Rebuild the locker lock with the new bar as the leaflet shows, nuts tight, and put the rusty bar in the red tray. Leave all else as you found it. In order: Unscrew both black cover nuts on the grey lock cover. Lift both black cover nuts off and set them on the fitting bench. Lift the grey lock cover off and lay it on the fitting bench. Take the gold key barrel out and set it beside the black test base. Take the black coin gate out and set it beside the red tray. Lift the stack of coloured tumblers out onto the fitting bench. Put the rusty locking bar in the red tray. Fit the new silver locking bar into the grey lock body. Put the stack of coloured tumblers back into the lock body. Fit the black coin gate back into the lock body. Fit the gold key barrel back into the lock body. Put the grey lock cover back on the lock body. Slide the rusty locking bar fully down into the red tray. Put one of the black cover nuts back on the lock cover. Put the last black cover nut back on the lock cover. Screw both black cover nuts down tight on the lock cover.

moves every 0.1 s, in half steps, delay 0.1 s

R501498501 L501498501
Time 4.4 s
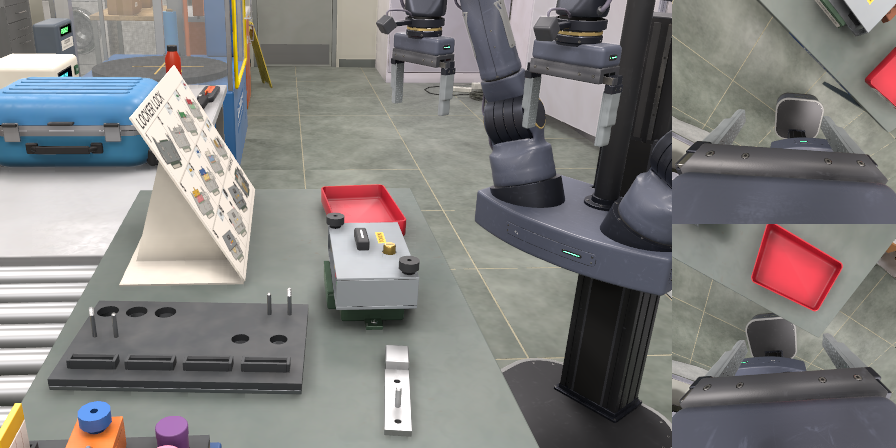C523 R537576563500600500438500579110e570516634 L579567487500600500438500579110e652518516

B501502498
B505506495
B511513489
B518520483
B523526477
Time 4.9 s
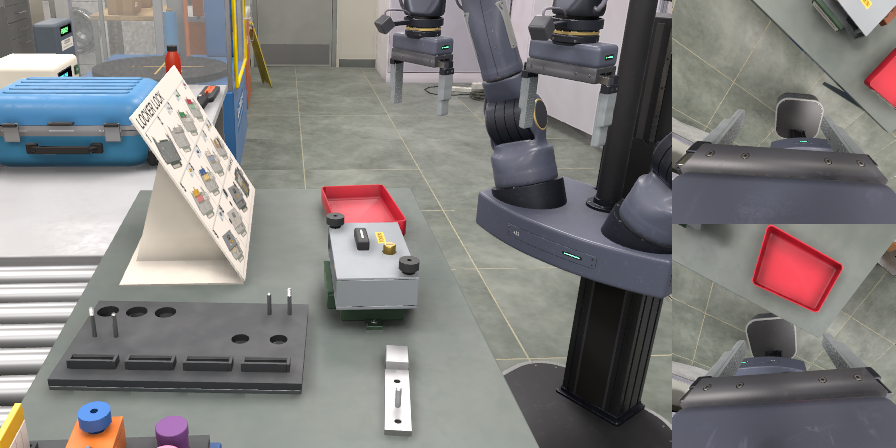C523 R536576560500600500440500580110e570516629 L576567483500600500440500580110e649518510

B529532472
B533537468
B537541463
B541544460
B544548457
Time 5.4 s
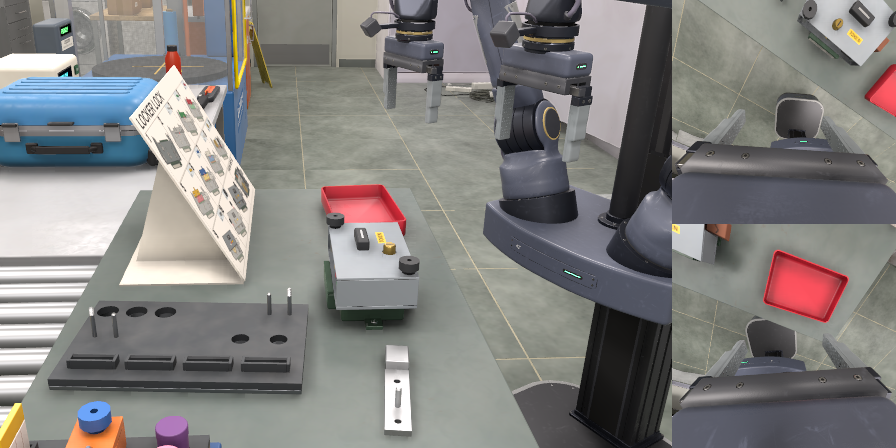C523 R529576545500600500452500588110e572516612 L558567464500600500452500588110e636518484

B548552454
B549553452
B550553452
B550554451
B550554452
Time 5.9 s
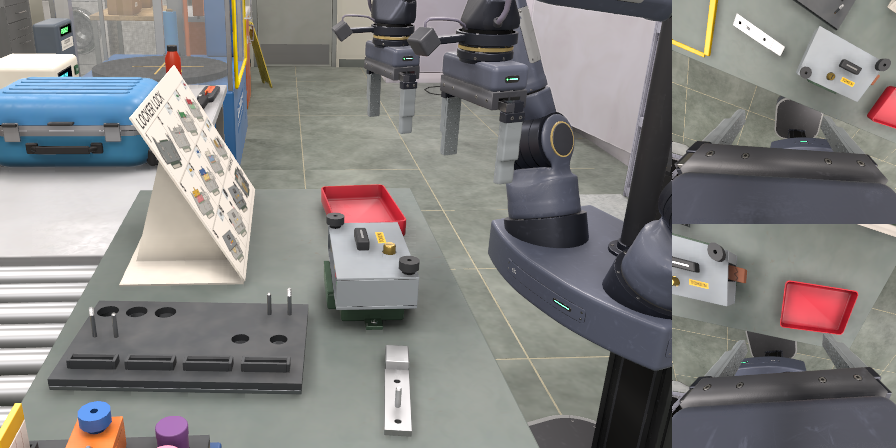C523 R516576528500600500468500595110e571516586 L531567442500600500468500595110e611518449

B547552454
B546550455
B543547458
B541544461
B536539465
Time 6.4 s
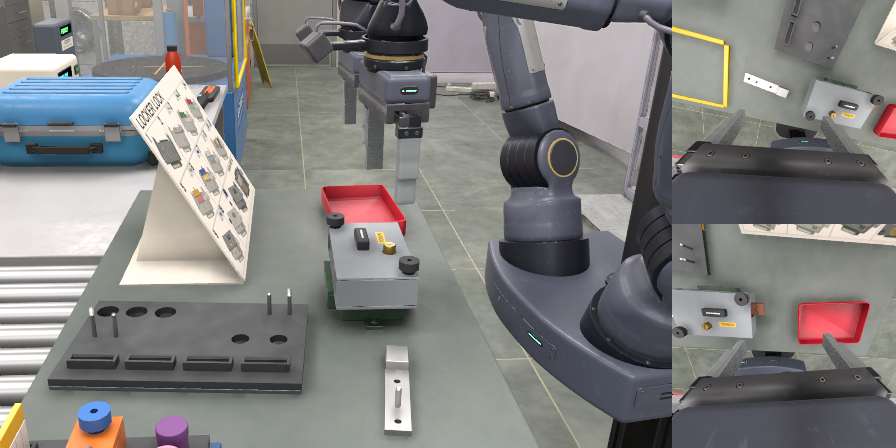C523 R504576515500600500482500598110e566516564 L507567429500600500482500598110e584518422

B532535469
B526530474
B521525478
B516518484
B510511491
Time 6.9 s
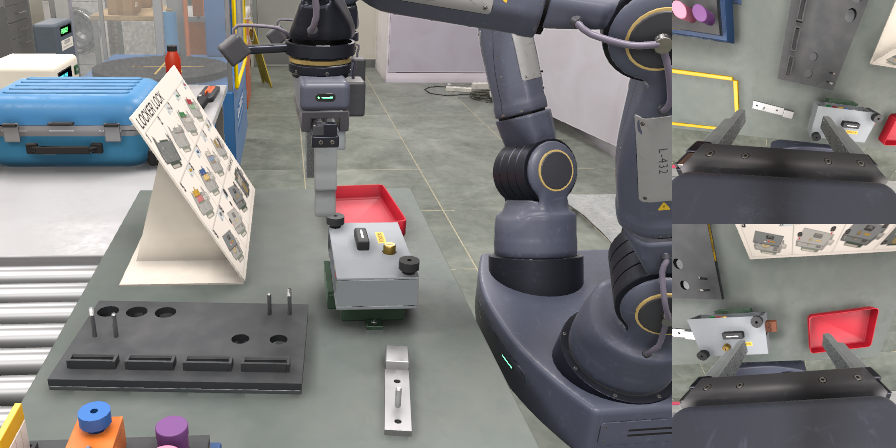C523 R496576508500600500491500600110e562516551 L491567422500600500491500600110e567518408

hold
hold
hold
hold
hold
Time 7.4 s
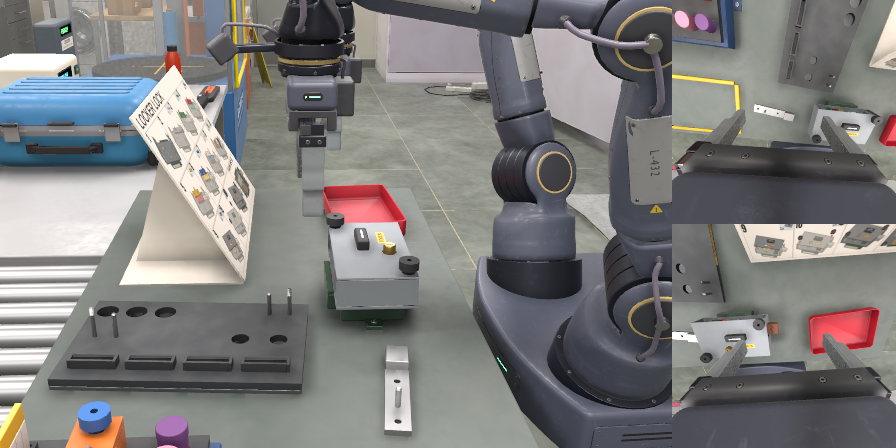C523 R495576508500600500491500600110e562516550 L490567422500600500491500600110e566518407

hold
hold
R505512490500504500460 L511506509500508500460
R507528478500510500460 L519514518500516500460
R511548461500514500460 L531522529500526500460
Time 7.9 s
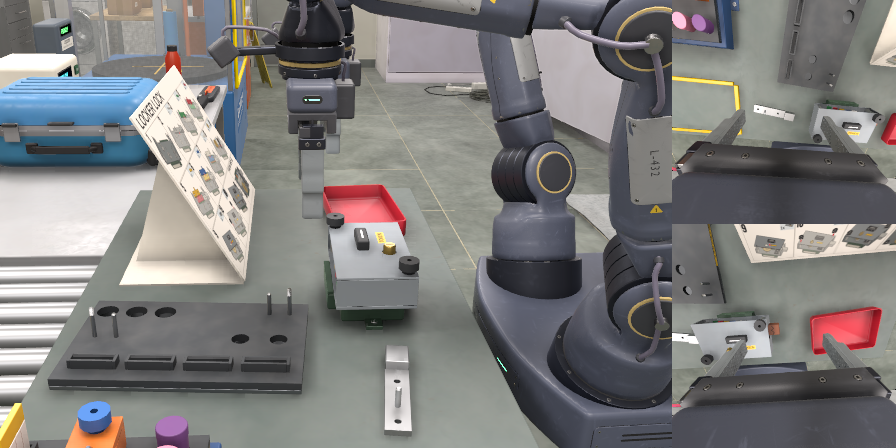C523 R496578506500600500494500600110e561516549 L491568424501600500497500600110e567517407

R512562451500518500500 L538528536500534500500
R512564451499520501460 L542532540500538500460
R509554457499518501460 L543532542500538500461
R509540468499512501462 L543532542500538500500
R508528476500508500500 L545534543501540501500
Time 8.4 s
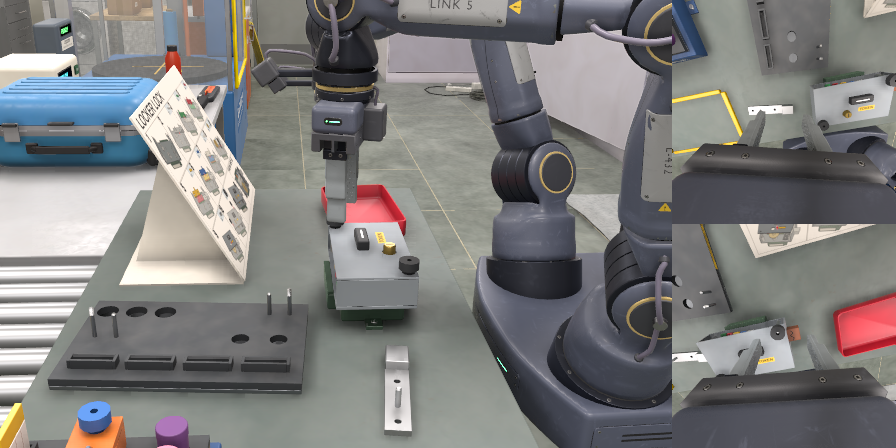C523 R498594494500600500510500599044e556517545 L503578435500600500533500595042e574516405

R505512490 L545534543501538501500
L545534543500538500500
L545534543500540500500
L542534543500540500500
L545534543501540499500
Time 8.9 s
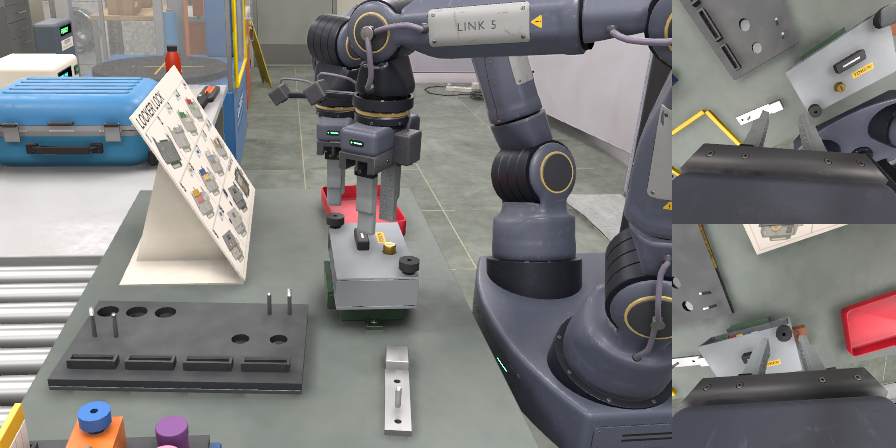C523 R498595493500600500511500599042e555517544 L513586445500600500561501579042e579515404

L543534542501538499500
L540530539500536500500
L534526534500532500500
L526520525500522500500
R501500499 L518514516500516500500
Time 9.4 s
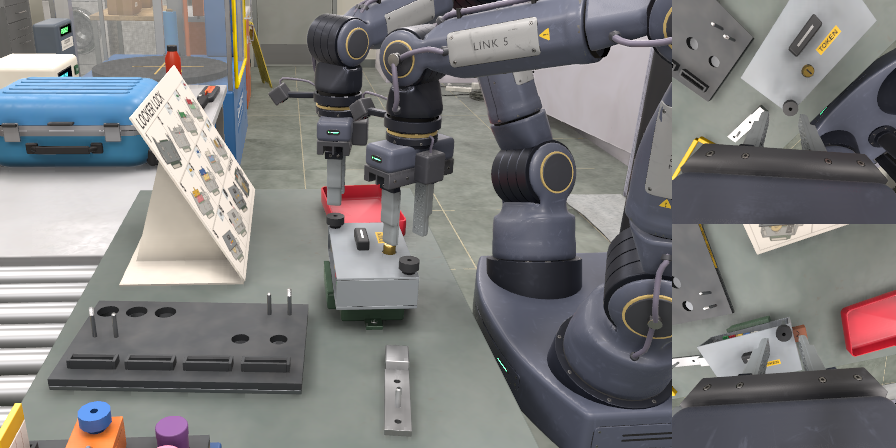C523 R498595493500600500511500599042e555517544 L522594454500600500581500558042e579515405

L510506508
L506500503
hold
hold
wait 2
R503498500
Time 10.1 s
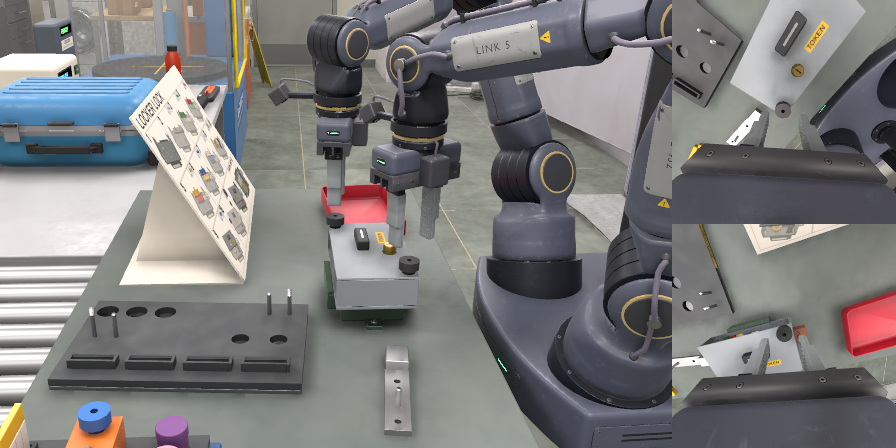C523 R498595493500600500511500599042e555517544 L523595455500600500583500555042e579515405

L503498500
hold
R503498500
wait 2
R501508501500506500500 L503502500500508500500
R501516501500512500500 L501506499500516500500
R501526501500518500500 L501510499500526500500
R501530501499520501500 L500512500500532500500
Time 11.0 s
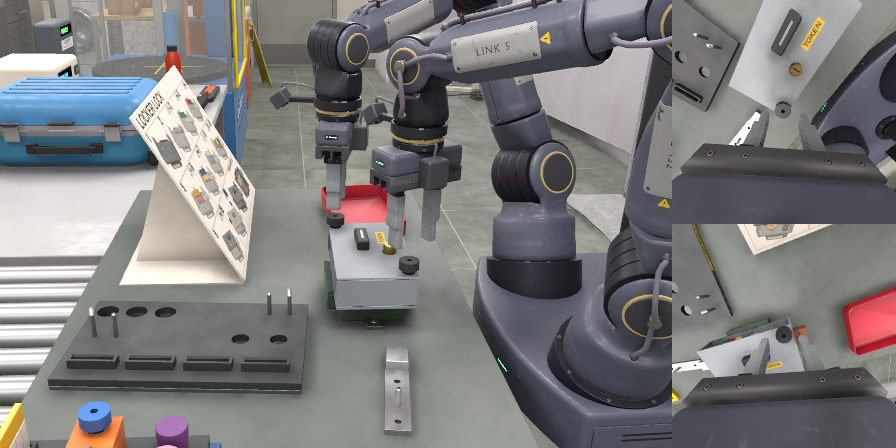C523 R498598493500600500519500598042e554517544 L523596455500600500589500546042e579515405

R501532501499518501500 L500512500501536501500
R503530500500516500500 L500512500501538501500
R501524499500514500500 L501512499500538500500
R503516500500510500500 L503514500500540500500
R501508501 L503516500500540500500
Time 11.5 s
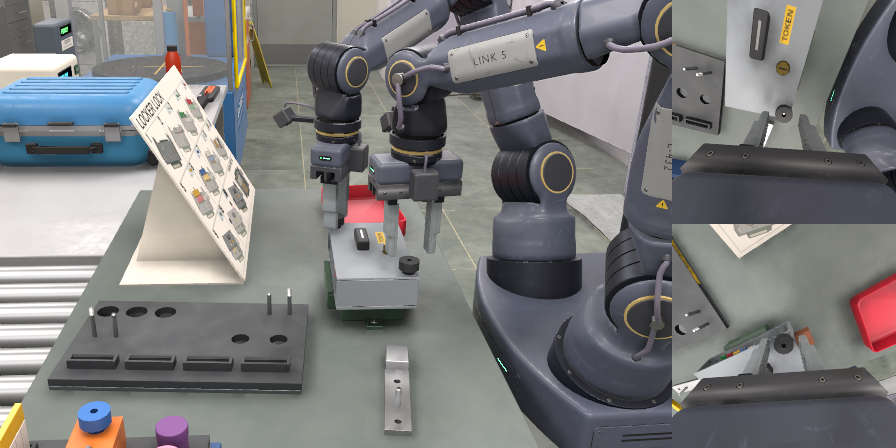C523 R498605494500600500532500595042e552518543 L523600455500600500599500513042e577515405

L501516499500538500500
L500516500500538500500
L501516501500538500500
L503516500499536501500
L503512500499530501500
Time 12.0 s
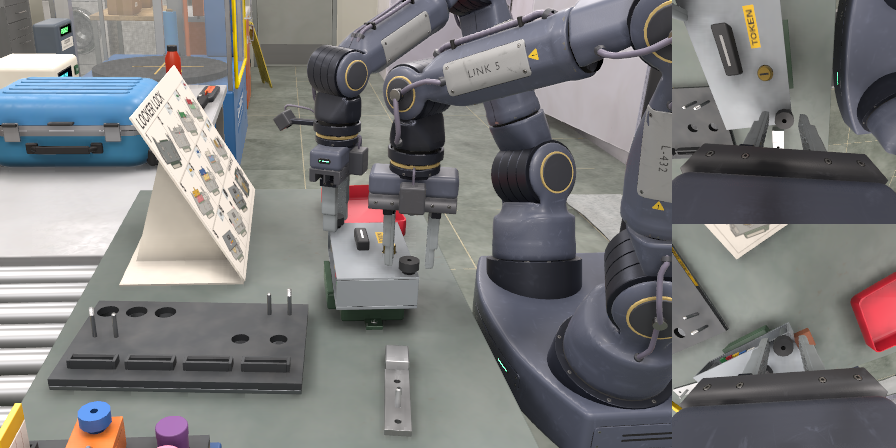C523 R498606494500600500532500595042e552518543 L523604455500600500598500479042e575516405

L501508501501522501500
L501506501501514501500
L501502499500506500500
R501498499501502501460 L501500499500502500460
R501498499501502501460 L501498499500500500460
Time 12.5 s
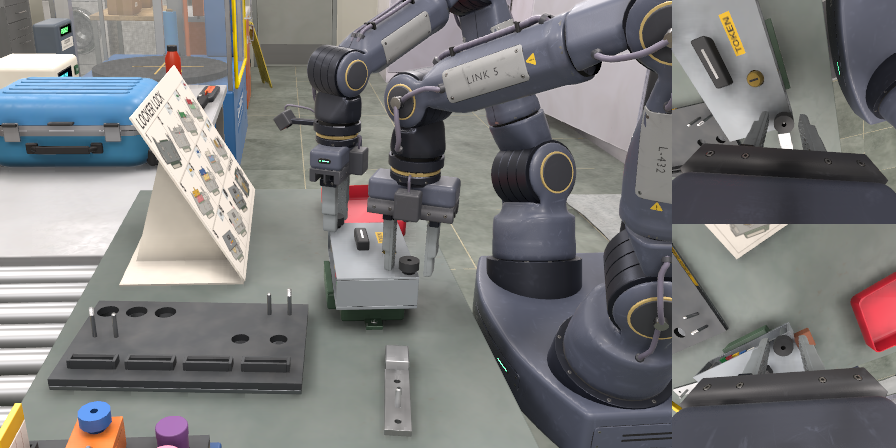C523 R498605493500600500533500594040e552518543 L522606455500600500595500467042e574516405

R503500500500500500460 L503500500500500500460
R501500501500500500467
L503500500500500500465
hold
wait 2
R501500501500492500500 L503498500500492500500
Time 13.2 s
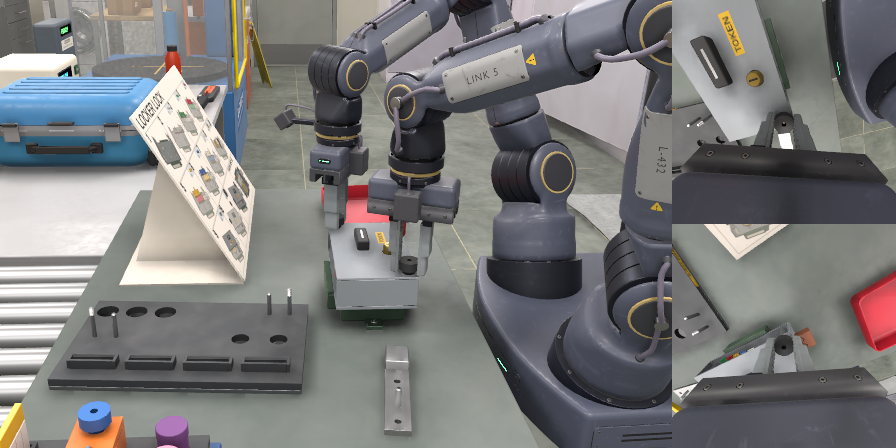C523 R498605493500600500533500594025e552518542 L523606455500600500595500468025e574516405

R501500501500456500500 L503498500500458500500
R501500501500416500500 L503498500500420500500
R501500501500396500500 L503498500500398500500
R501500501500392500500 L503498500500394500500
R501500501500390500500 L503498500500394500500
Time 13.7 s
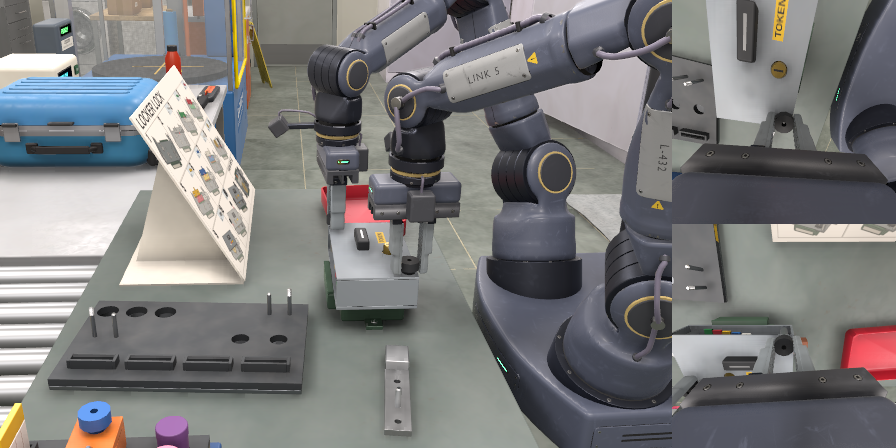C523 R498605493500600500466500594025e551519545 L523606455500600500594500533025e575515406

R501500501500392500500 L503498500500396500500
R501500501500394500500 L503498500501396499500
R503500500500392500500 L503498500501394499500
R503500500501392501500 L503498500501394499500
R503500500501392501500 L503498500501394499500
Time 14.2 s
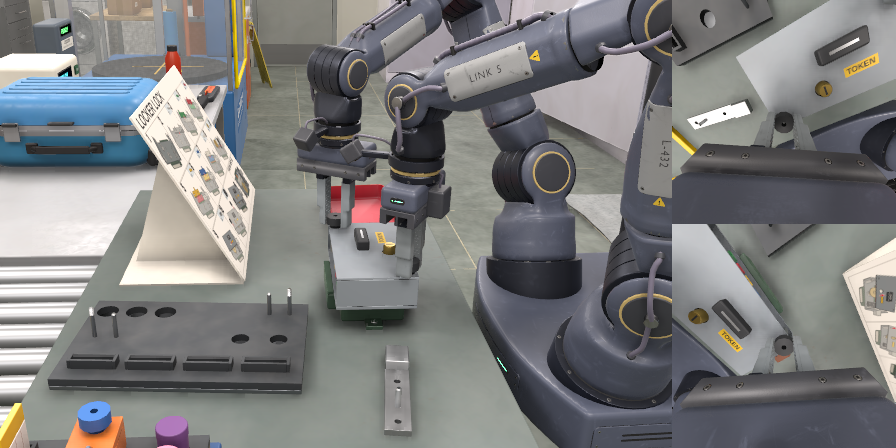C523 R498605494500600500403500525025e548521548 L522606455500600500529500596025e576515408

R503500500500392500500 L503498500501394499500
R503500500500392500500 L503498500501394499500
R503500500500390503500e485514519 L503498500503394500500
R503500500500390503500 L503498500503394500500
R503500500499394501500 L503498500501396501500
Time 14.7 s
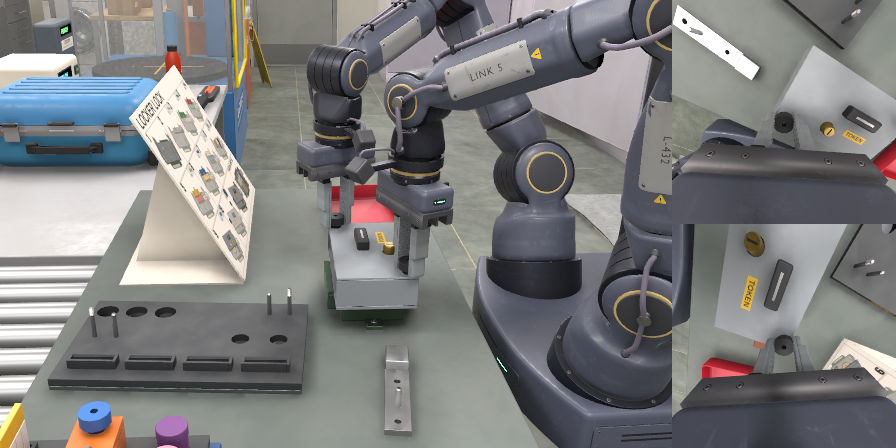C523 R498605493500600500425500434025e545524552 L523606455500600500440500580025e577514409

R503500500499392501500 L503498500501394501500
R503500500499392501500 L501498501501396501500
R503500500499390501500 L501498501501392501500
R503500500499392501500 L501498501501394501500
R503500500499400501500 L501498501501396501500
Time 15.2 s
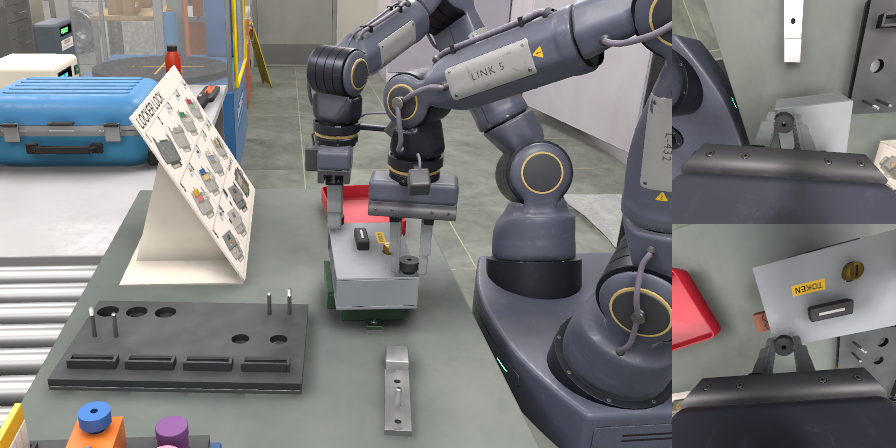C523 R498605493500600500511500401025e541527556 L523606455501600500400501497025e578513411

R503500500499434501500 L503498500501394501500
L503498500501400501500
R503500500499496501500 L503498500501436501500
hold
hold
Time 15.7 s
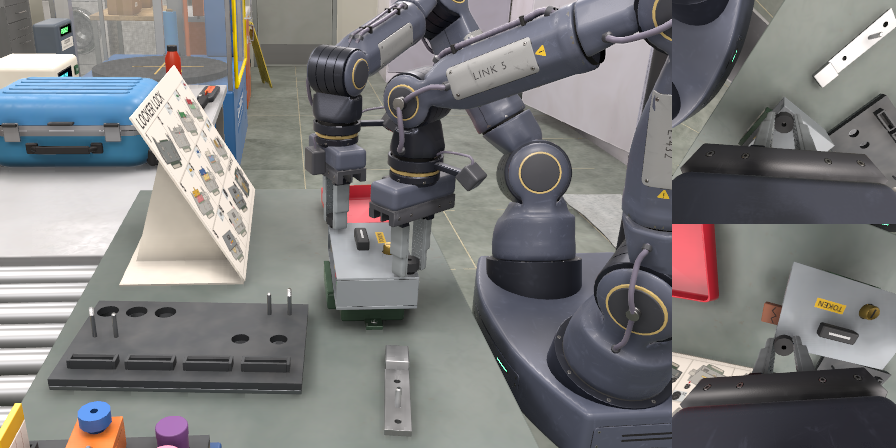C523 R498605493500600500540500408025e540528557 L523606455501600500423501436025e579513412

hold
R504500502499502501511 L501498501501500501511
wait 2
R503500500500508500500 L501498501501508501500
R500498500500546500500 L501498501501546501500
R501498499500588500500 L501498499499588501500
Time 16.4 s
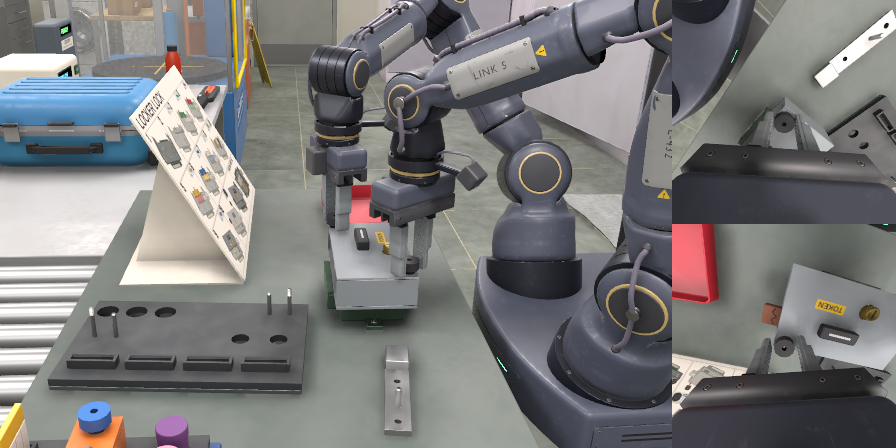C523 R498605494500600500535500406036e541528556 L523605455500600500419500441036e579513412

R501498499499608501500 L501500499499608501500
R503498500499616501500 L501500499500616500500
R503498500500616500500 L501500499500616500500
R501498499500616500500 L503498500500616500500
R501500499500614500500 L503498500500614500500
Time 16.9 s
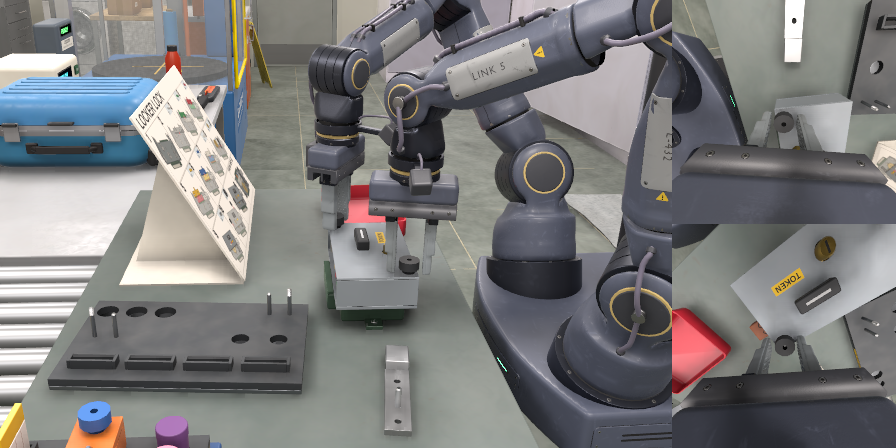C523 R498605494500600500434500425036e545523552 L523605455500600500410500543036e578514410

R503498500500616500500 L503498500500616500500
R503498500500614500500 L503500500500614500500
R501498501500616500500 L503500500500616500500
R500500500500614500500 L500500500500614500500
R501498499500614500500 L500498500500614500500
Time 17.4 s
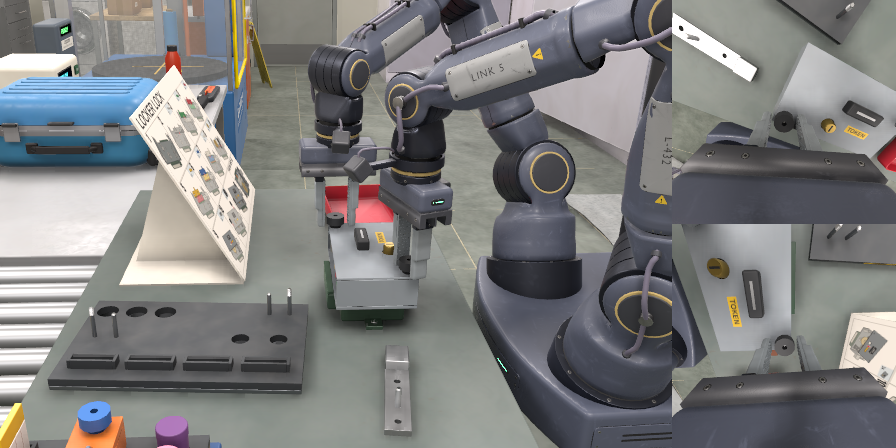C523 R498605494500600500400500508036e548521548 L523605455500600500480500598036e577514408

R501498499500614500500 L503498500500614500500
R503498500499612501500 L503500500500612500500
R503500500499614501500 L503500500499614501500
R503500500499616499500e505496493 L501500501500616503500
R503500500499616499500 L501498499501616501500
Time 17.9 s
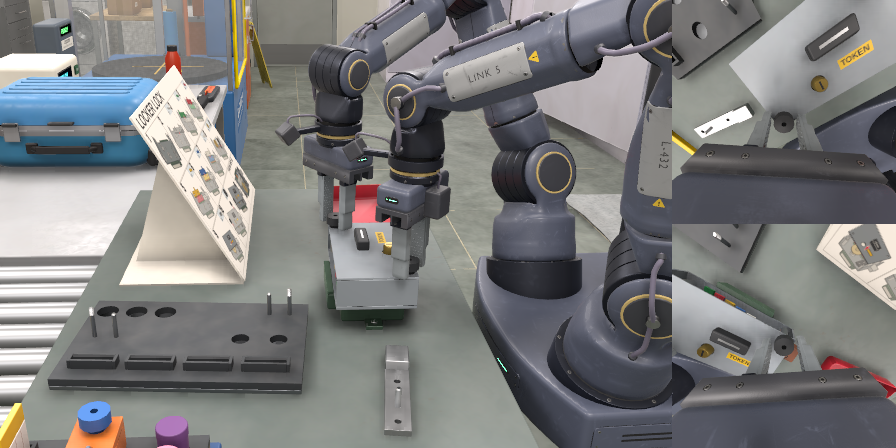C523 R498605493499600500455500589036e551519545 L523605455500600500573500568036e576515406

R501498501500616500500 L501498499500616500500
R501498499500614500500 L503498500500616500500
R501498499500616500500 L501500501499616501500
R501500501500614500500 L500500500499614501500
R501498501500616500500 L503498500500616500500
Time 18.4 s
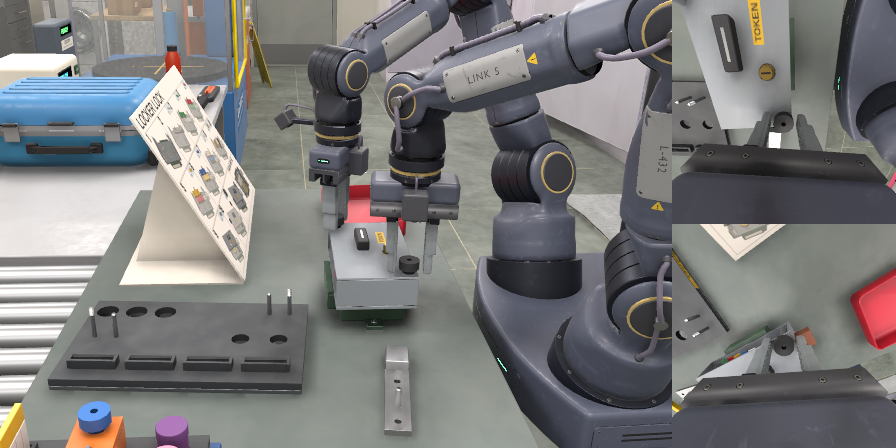C523 R498605493500600500554500584036e553517541 L522606455500600500596500472036e574516404

R503498500500614500500 L503498500500614500500
R503498500499616501500 L503498500500616500500
R503500500499614501500 L501500501500614500500
R501498501500616500500 L501500501501616501500
R500498500499614499500 L501500499500614503500
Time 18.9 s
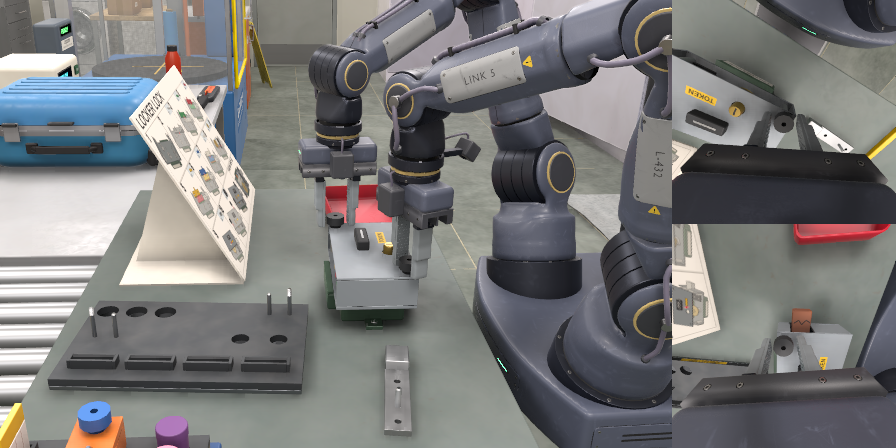C523 R498605494500600500600500497036e556516537 L523605455500600500525500403036e572517402

R501498499500606500500 L501498499499606501500
R503500500500568500500 L503498500500568500500
R503500500500526500500 L501500501500526500500
hold
hold
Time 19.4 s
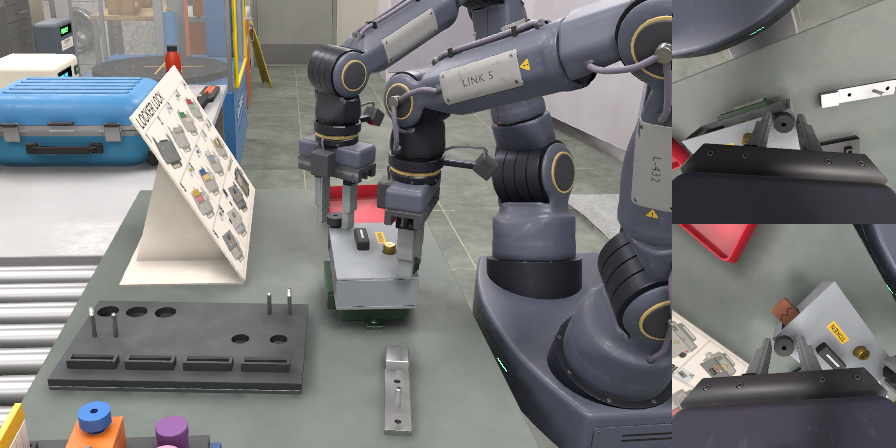C523 R498605493500600500580500440036e557515535 L523606455500600500465500406036e571518401

R501498501500500500464 L503498500500500500464
hold
hold
hold
hold
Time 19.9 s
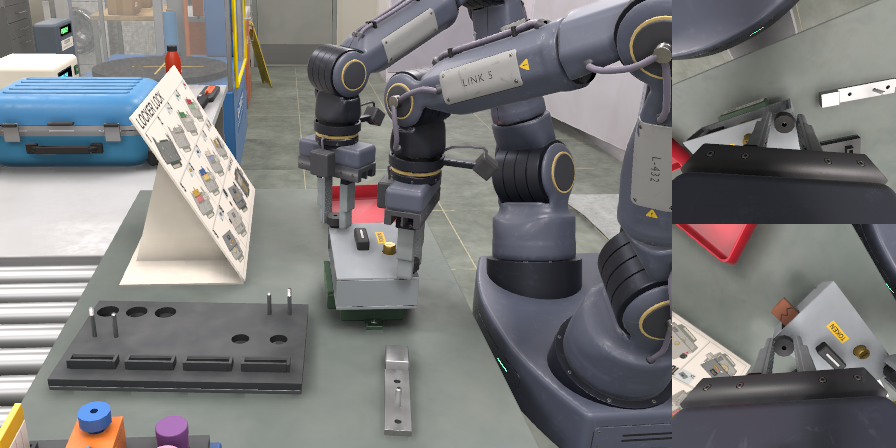C523 R498605494500600500580500440026e557515535 L523605455500600500465500406036e572518401

R503500500500492500500 L500498500500492500500
R503500500501454501500 L500498500500454500500
R503498500501412501500 L503500500500412500500
R503498500501388501500 L503500500500390500500
R503500500500386500500 L503500500500386500500
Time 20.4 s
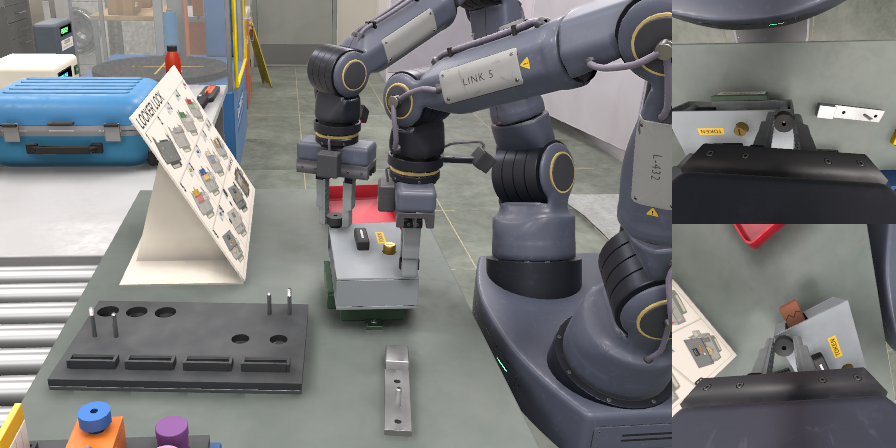C523 R498605494500600500599500487026e556516537 L522605455500600500515500401025e572517402

R503498500500384500500 L504500502500384500500
R503498500499384501500 L504500502500384500500
R503498500499384501500 L504500502500386500500
R503498500500384503500 L504500502500384500500
R503498500500386503500e488508519 L503500503501386499500
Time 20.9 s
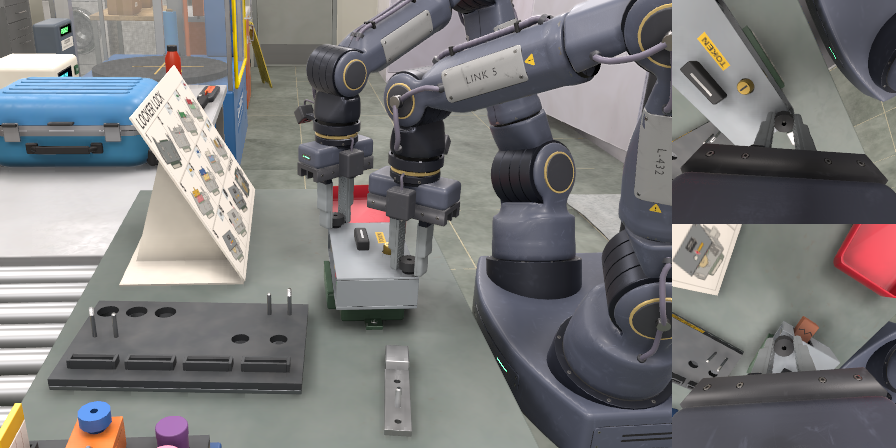C523 R498605493500600500554500584026e553517541 L522605454500600500596500472025e574516404

R503498500500384500500 L503500503501384499500
R503498500500384500500 L501500501501384499500
R503498500500384500500 L501500501500384500500
R503498500500386500500 L501500501500386500500
R504498502500388500500 L501500501501386501500
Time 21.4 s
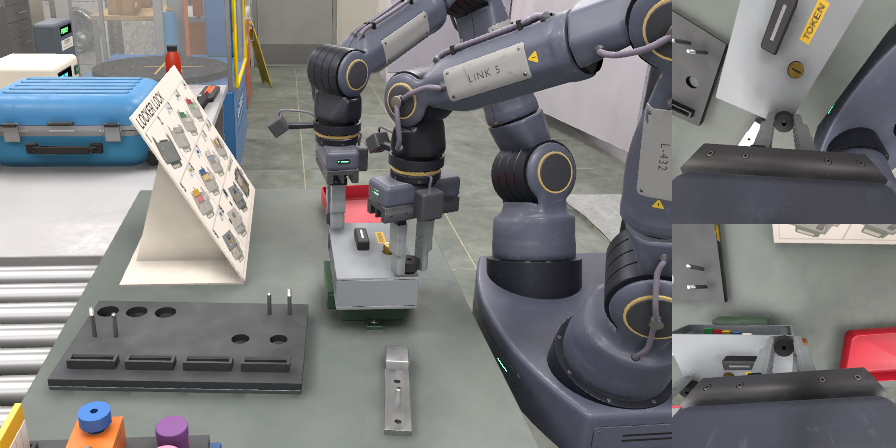C523 R498605493500600500464500593026e551519545 L523605454500600500580500560025e576515406

R504498502500386500500 L501500501501386501500
R504500502500384500500 L501500501501384501500
R504498502500386500500 L501500501501386501500
R504498502500386500500 L500500500501384501500
R503498503501384501500 L500500500501384501500
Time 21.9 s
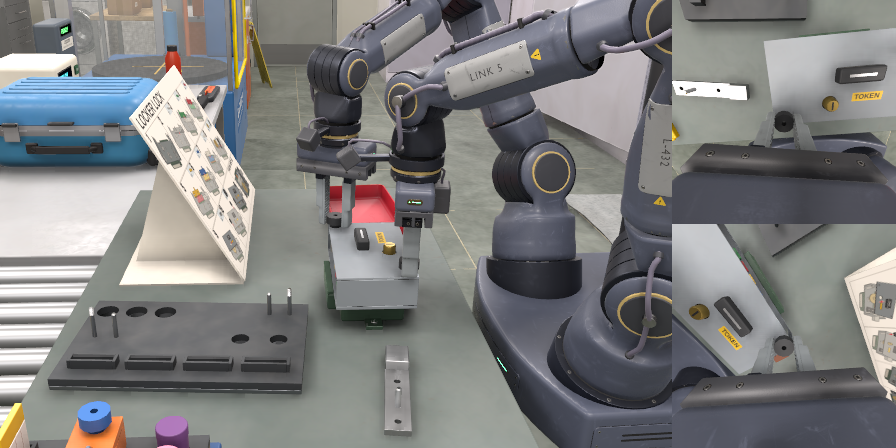C523 R498605493500600500402500518026e548521548 L523605455500600500490500599025e577514408

R503498503501384501500 L500500500501386501500
R503498503501384501500 L500500500500384500500
R503500503501386501500 L500500500500384500500
R501500501501386501500 L500500500501384501500
R501498501500384503500e483516520 L501500499501384501500
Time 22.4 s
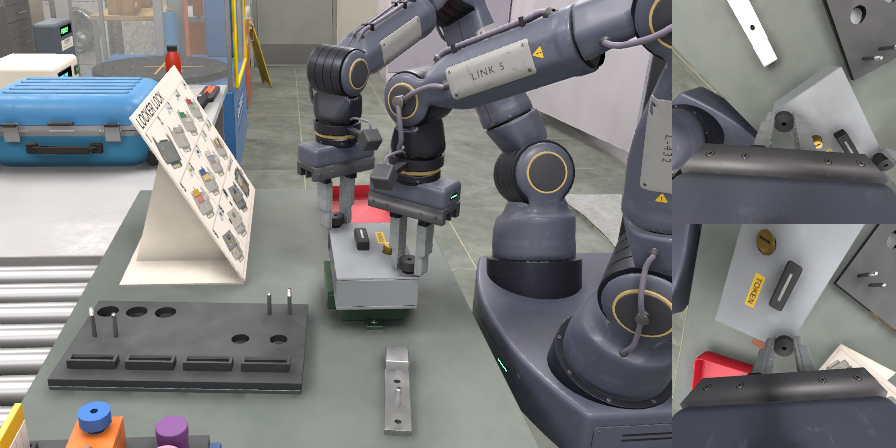C523 R498605493500600500442500419026e545523552 L523605455500600500406500533025e578514410

R501498501499384501500 L501500499500384500500
R501498501500386500500 L501500499500386500500
R501500501500386500500 L501500499501386501500
R501500501499392501500 L501500499500392500500
R501500501499432501500 L501500499500432500500
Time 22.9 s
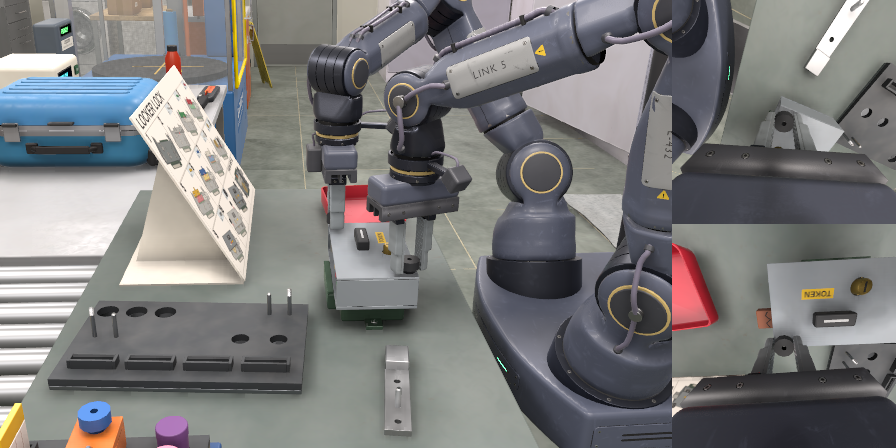C523 R498605493500600500535500406026e541528556 L522605455500600500419500441025e579513412

R501500501500472500500 L503500500500472500500
hold
hold
R501500501500502500510 L503500500500500500511
hold
hold
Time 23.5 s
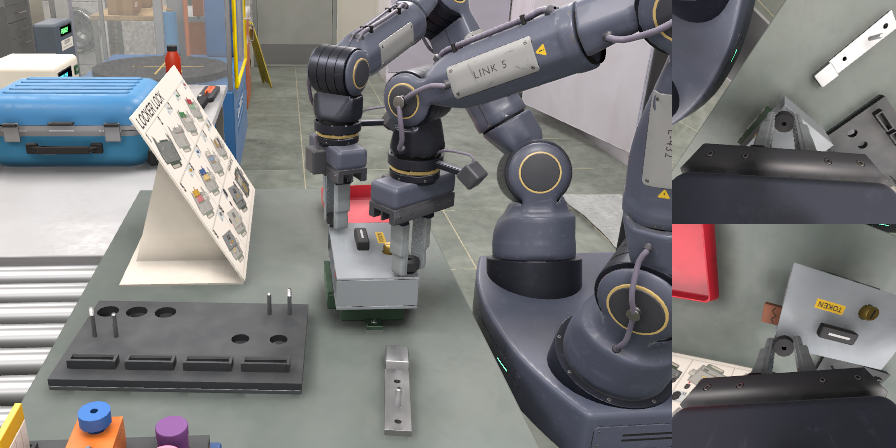C523 R498605493500600500540500408026e540528557 L522605455500600500423500436026e579513412

R501500501500508500500 L501498499501508501500
R503500500500546500500 L501498499501546501500
R503498497500588500500 L503498500500588500500
R503496497500608500500 L503500500499610501500
R501498499500616500500 L501500501499616501500
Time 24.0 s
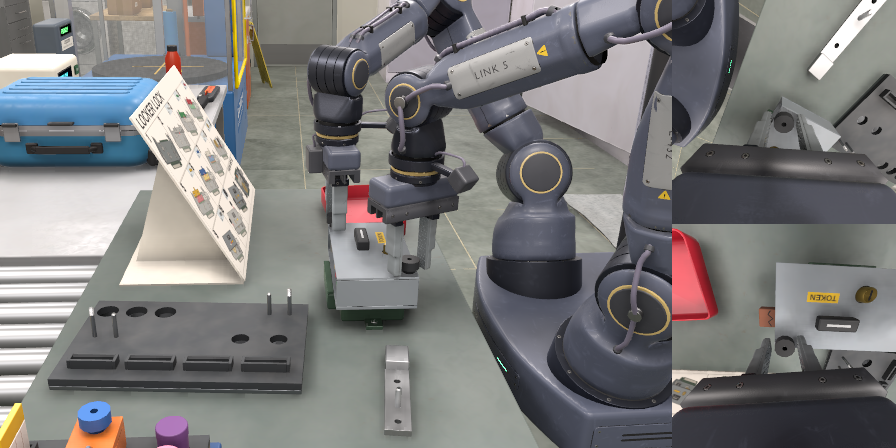C523 R498605494500600500500500400036e543526554 L523605455500600500404500472036e579513411

R503498500499616501500 L501498499500614500500
R501498501499614501500 L501498499500614500500
R501498501500612500500 L503498500500614500500
R501500499500614500500 L501500501500614500500
R501500499500616500500 L500500500500616500500
